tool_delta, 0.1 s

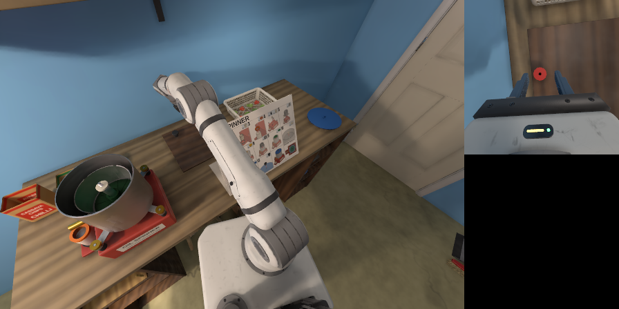R -210 599 735, 39 89 25, 54 0 -84, 53. Base. Camera 689, 0 80 60, 100 0 0

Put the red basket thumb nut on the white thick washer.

R497493517502502498500 B500500500
